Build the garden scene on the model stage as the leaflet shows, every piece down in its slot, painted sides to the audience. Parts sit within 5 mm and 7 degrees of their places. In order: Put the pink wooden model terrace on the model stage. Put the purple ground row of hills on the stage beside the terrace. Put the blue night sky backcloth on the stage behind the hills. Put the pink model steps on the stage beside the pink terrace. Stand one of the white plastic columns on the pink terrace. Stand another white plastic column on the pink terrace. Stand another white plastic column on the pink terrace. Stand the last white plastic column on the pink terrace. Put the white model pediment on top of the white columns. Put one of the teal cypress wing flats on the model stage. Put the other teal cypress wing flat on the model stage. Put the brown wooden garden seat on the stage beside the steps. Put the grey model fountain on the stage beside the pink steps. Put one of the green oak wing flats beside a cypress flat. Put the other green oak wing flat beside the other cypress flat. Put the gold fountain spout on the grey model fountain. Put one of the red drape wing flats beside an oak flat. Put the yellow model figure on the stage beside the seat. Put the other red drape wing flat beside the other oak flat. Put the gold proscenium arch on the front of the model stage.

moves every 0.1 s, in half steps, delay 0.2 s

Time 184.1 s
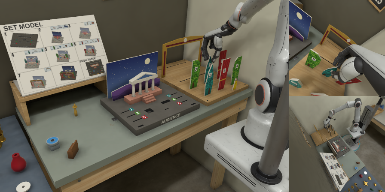C529 R592621571499600501441499581019t521546676i534587678m509588678r486557594l470556584e614515454

hold
hold
hold
hold
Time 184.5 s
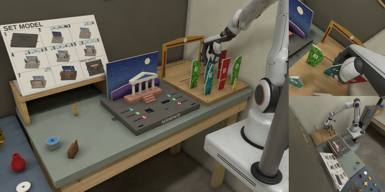C529 R592625571499600501441498581021t521546676i534587678m509588678r486557594l470556584e614515455

Rt500505500i500496500m500495500
hold
Ri500495500m500495500
Rt500504500i500495500m500495500
Rt500504500i500495500m500495500
Rt500504500i500495500m500495500
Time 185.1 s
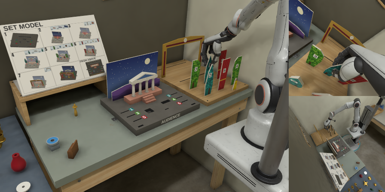C529 R592625571499600501441498581011t521550676i534583678m509582678r486557594l470556584e614515454

Rt500504500i500495500m500495500
Rt500499500i500495500m499500500
Rt500505498i499498499m499498499r500500499
Rt501512496i499497498m499496498r500500496l500500497
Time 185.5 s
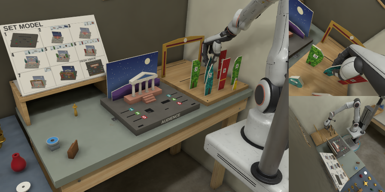C529 R592625571499600501441498581002t522553677i534577678m509577678r486557594l470556584e614515454

Rt502518494i498495497m500493497l501500496
Rt502516495r500500496l501501496
R499490498i498492497m500493496r500500496l501501496
R499472498r500500496
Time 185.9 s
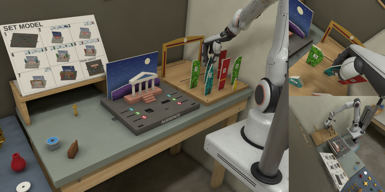C529 R592625571499600501441498581000t522555676i533577678m509577678r486557590l470556581e614515454

R496446493r500501496l500501497
R491424482m499493497r500501496l500501497
R477426460
R457448428r499501496l500501497
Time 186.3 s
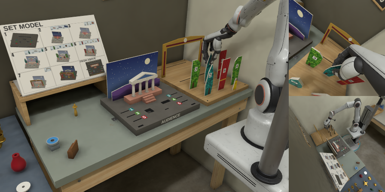C529 R591617570499600501441498581000t522556676i533577678m509577677r486557585l470557577e614514449

R440472407
R430486401
R424496402499500503500r500502498l500501498
R422498407
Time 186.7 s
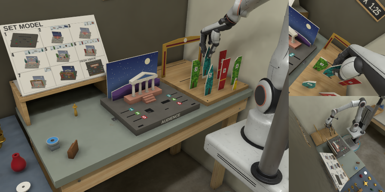C529 R581607554499600502441498581000t522556676i533577678m509577677r486558581l469559573e614513429

R417498412
R410498415r499502499
R405500423
R400500427499498503500
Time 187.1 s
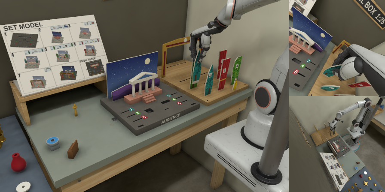C529 R563607535499600502442497581000t522556676i533577678m509577677r486560579l469560572e621515415

R398500431
R393500435
R392502442
R390502446
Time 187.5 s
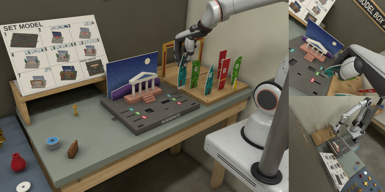C529 R541607520499600503442497581000t522556676i533577678m509577677r485561579l469560572e628515418

R390502446497498504500
R389502444
R392504445
R390504446
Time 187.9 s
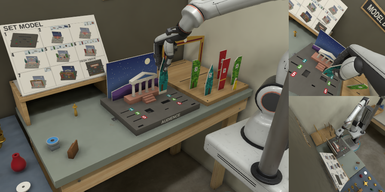C529 R518607508499600503441497581000t522556676i533577678m509577677r485561579l469560572e622513428

R392502447
R392500445
R403512450
R424530460
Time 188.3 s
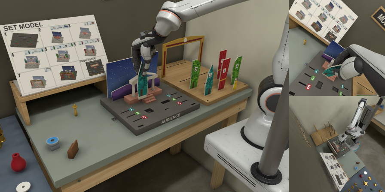C529 R493608497499600503442497581000t522556676i533577678m509577677r485561579l469560572e607513436

R452540472
R481542489
R499532498
hold
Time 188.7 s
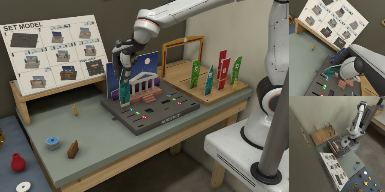C529 R478614489499600503441497581000t522556676i533577678m509577677r485561579l469560572e596514439

hold
hold
hold
hold
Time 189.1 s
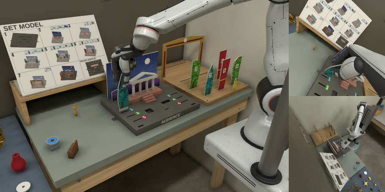C529 R478617489498600503441497581000t522556676i533577678m509577677r485561579l469560572e595515439

hold
R504498503
hold
hold
R503498501
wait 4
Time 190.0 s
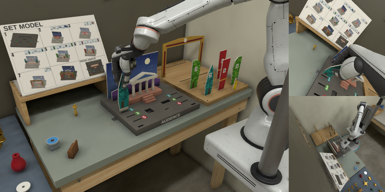C529 R479617490498600503441497581000t522556676i533577678m509577677r485561579l469560572e596514439

hold
hold
Rt501514495i499493497m499492496
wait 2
R504500498t501515495m500493497
R505504497501500497500
R505506497501498497500
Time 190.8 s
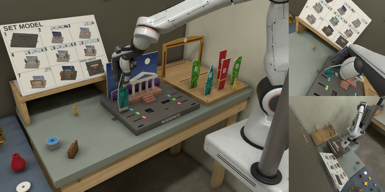C529 R479617490498600503441497581000t522556676i534577677m508577677r485561579l469560572e596514439

R502504499
R502502499
R502502499
R502502499
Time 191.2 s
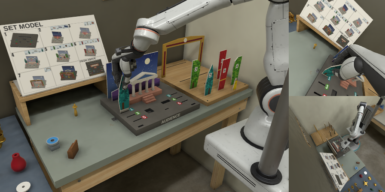C529 R479619489499600503441497580000t522556676i534577677m509577678r485561579l469560572e595515439

R503502501
R503502501
hold
R502506499
R503510501499500498500
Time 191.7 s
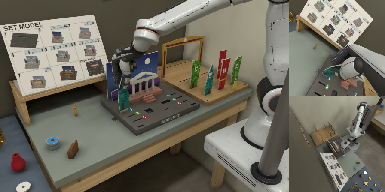C529 R479619489499600503441497580000t522556676i534577677m509577678r485561579l469560572e595515439

R503514501
R503498501501500502500
hold
R502500499500500500500
hold
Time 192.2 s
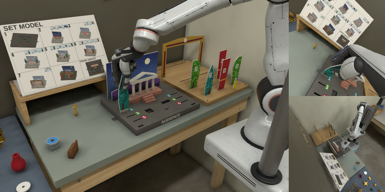C529 R479619489499600503441497580000t521556676i534577677m509577678r485561579l469560572e595515439

hold
R503492501
R503488501
R502488499501502497500
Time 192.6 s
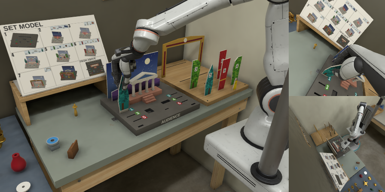C529 R479619489499600503441497580000t521556676i534577677m509577678r485561579l469560572e595515439

R502494499503504496500
R500498500
hold
hold
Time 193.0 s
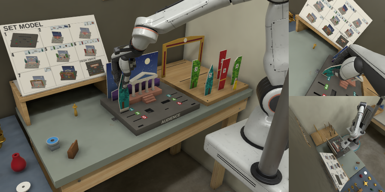C529 R479618489501600504442497581000t521556676i534577677m509577678r485561579l469560572e594515439

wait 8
R502500499
R502504499
R504506500502500499500
R504506500
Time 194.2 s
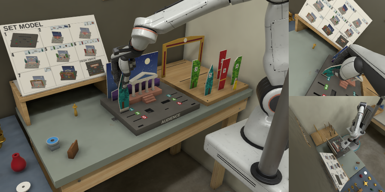C529 R479618489501600504442497581000t521556676i534577677m509577678r485561579l469560572e594515439

hold
R503502501
R503502501
R503502501
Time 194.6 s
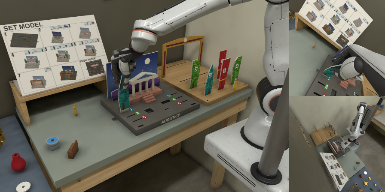C529 R479619489501600505442497581000t521556676i534577677m509577678r485561579l469560572e593515439

R502504499
R502506499
R502508499
R503508501
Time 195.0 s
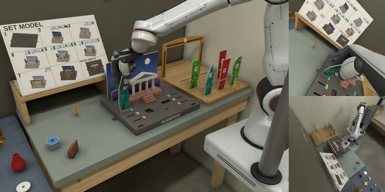C529 R479620489501600505442497581000t521556676i534577677m509577678r485561579l469560572e593515439

R503510501497500499500
R500510500
R500506500500500500500
hold
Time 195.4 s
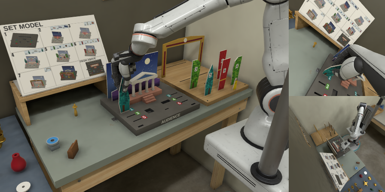C529 R479623489502600504442498581000t521556676i534577677m509577678r485561579l469560572e592515439

R504500500
hold
hold
Rt501511496i499495498m500495497
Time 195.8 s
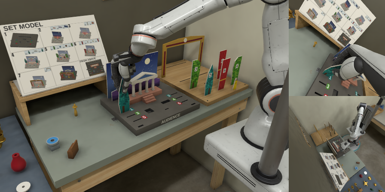C529 R479623489502600504442498581003t521554676i534578677m509578678r485561579l469560572e592515439

Rt500504499i499498499m500498499
Rt500499500i500501500m500501500
Rt500499500i500501500m500501500
Rt500498500i500502500m500502500
Rt500498500i500502500m500502500
Rt500494500i500506500m500507500r500499502l500499502
Rt500494500i500507500m500508500
Rt500495500m500506500r500497509l501497507
Rr500498506l501498504
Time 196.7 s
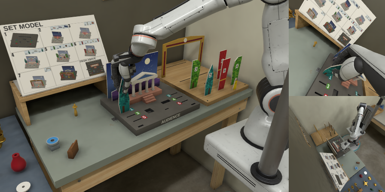C529 R479623489502600504442498581012t521550676i534582677m509583678r485560580l468559573e592515439

Rr501496506l501498507
Rr501498505l501499506
Rl501499506
R502496499l501500503
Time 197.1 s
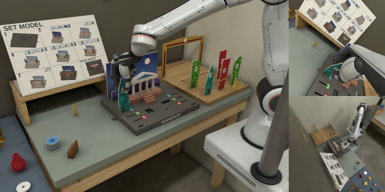C529 R479623489502600504442498581019t521547676i534586677m509587678r486556588l469556580e592515439

R502492499r499501502
R503474501
R503452501r500501502
R504420503r500501501
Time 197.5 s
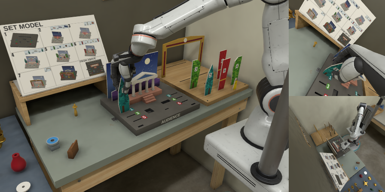C529 R479622489502600504442498581019t521546676i534586677m509587678r486556592l470556584e592515439

R514406506
R549430522
R586470542
R606494550497500499500
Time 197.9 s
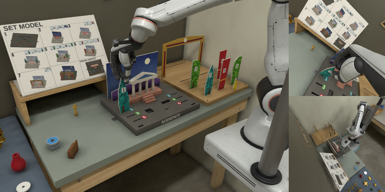C529 R481606490501600504442497581019t521546676i534586677m509587678r486557593l470556585e601513437

R608496551
R608496551
R608496549499500498500
R608496551
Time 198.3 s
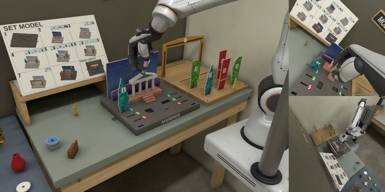C529 R503604500501600503442498581019t521546676i534586677m509587678r486557593l470556585e618513432

R607496551499502498500
R607496551
R607498551499500498500
R609498552499500498500
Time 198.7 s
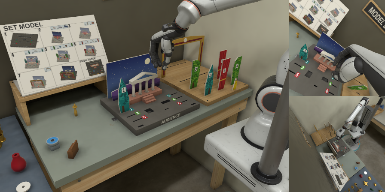C529 R526603511501600501442499581019t521546676i534586677m509587678r486557593l470556585e628514422

R609498552
R607496551
R608496551498502496500
R608498551
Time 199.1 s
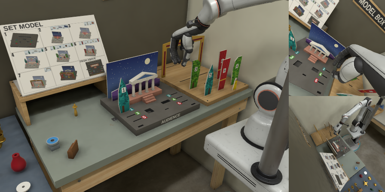C529 R549603521500600500441500581019t521546676i534586677m509587678r486557593l470556585e627516412

R607500551498500496500
R606500550
R597502545
R570514532498500496500
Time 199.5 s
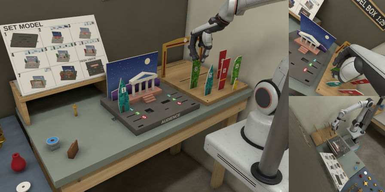C529 R572602532499600499441500581019t521546676i534586677m509587678r486557593l470556585e618515411

R539526519
R515520508
hold
hold
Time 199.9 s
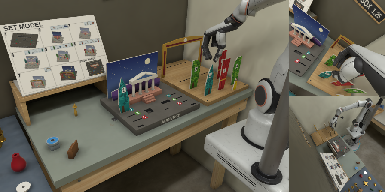C529 R585606537500600498441502581019t521546676i534586677m509587678r486557593l470556585e615514416

hold
hold
hold
R499500498
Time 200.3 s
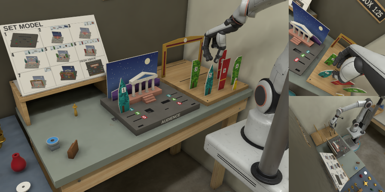C529 R585606538501600498441502581019t521546676i534586677m509587678r486557593l470556585e615514416

hold
hold
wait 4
R500526500
R502552499
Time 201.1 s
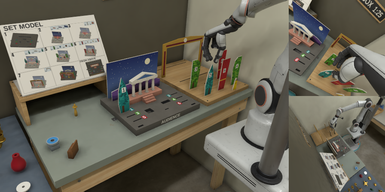C529 R585606537501600498441502581019t521546676i534586677m509587678r486557593l470556585e615514416

R501570497
R501570497
R501558497
R501540497
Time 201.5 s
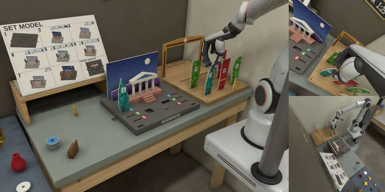C529 R585617537501600498441502581019t521546676i534586677m509587678r486557593l470556585e615513421

R501520497
hold
hold
hold
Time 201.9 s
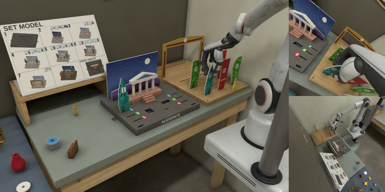C529 R585625537501600498441502581019t521546676i534586677m509587678r486557593l470556585e614513423

R500500500
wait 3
Rt500504500i500497500m500495500
hold
Ri500497500m500495500
Rt500503500i500497500m500495500
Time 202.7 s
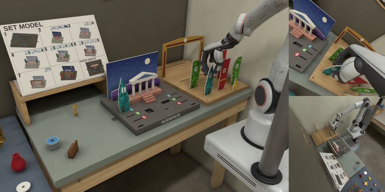C529 R585625537501600498441502581015t521548676i534585677m509585678r486557593l470556585e614513423

Rt500503500i500497500m500495500
Rt500503500i500497500m500495500
Rt500503500i500496500m500495500
Rt500503500m500495500
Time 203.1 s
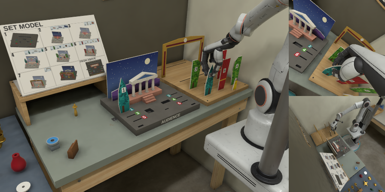C529 R585625537501600498441502581006t522552676i534581678m509578678r486557593l470556585e614513423

Rt500499500i500496500m500500499
Ri500496500m500501499
hold
Rt500505499i499500500m499497500
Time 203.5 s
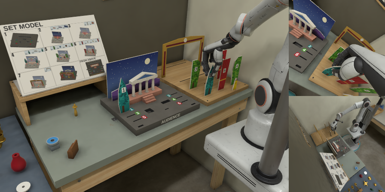C529 R585625537501600498441502581003t522552677i534577678m509577678r486557593l470556585e614513423

Rt501512497i499499499m499494498r500500497l500500497
Rt501517495i498495498m499492497r500500496l501500496
R500490500t501516495i498493497r500500496
R500472500m500491496r500500496l501501496
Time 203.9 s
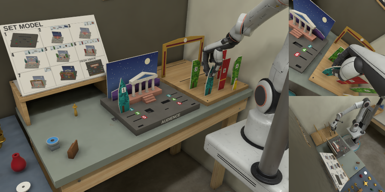C529 R585625537501600498441502581001t521554676i534576678m509576678r486557592l470556583e614513423

R489452501r500500496
R470440497r500501496l501501497
R437450496503500501500r500501496l500501497
R405476494
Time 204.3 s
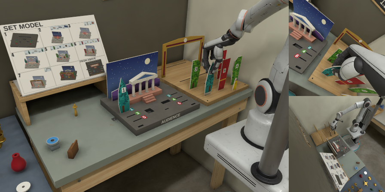C529 R583618537501600499441502581000t521554676i533576677m510575678r486557586l470557578e615514419

R385494493504498503500r499501496l500501497
R379500492504498504500
R385500491r499501497l500501497
R394502491503500505500
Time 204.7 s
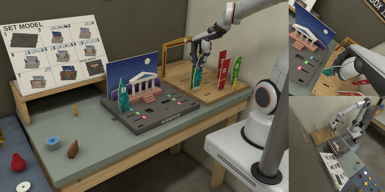C529 R562613536501600500441500581000t521554676i533576677m510575678r486558582l470558575e618513422

R419510491503500505500r500502499l500501499
R454522494503500505500
R483526497
Rr500502499
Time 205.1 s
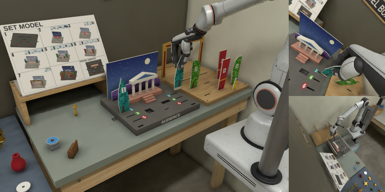C529 R543615535500600502441498581000t521554676i533576677m510575678r486559580l469559572e617513429

hold
hold
hold
hold
